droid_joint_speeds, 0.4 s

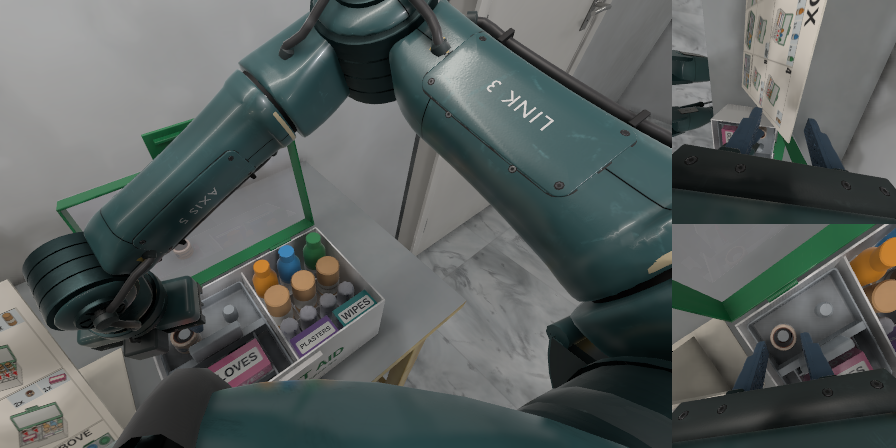R joints 105 -9 -115 99 -94 67 114, 367 94 134, 27 -2 -96, -10 -100 0, 42. L joints 134 59 -121 118 -68 88 -28, 382 262 300, 0 1 -100, 99 17 0, 54. Torso joints 426. Base. Head -22 47. Camera 103 -30 554, 63 -26 -73, -38 -92 0

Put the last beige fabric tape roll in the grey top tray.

[0.12, 0.06, 0.15, 0.04, 0.14, 0.11, -0.07, 0.62, 0.00, 0.00, 0.00, 0.00, 0.00, 0.00, 0.00, 0.51, 0.000, 0.000, 0.000, 0.000, 0.00, 0.00]
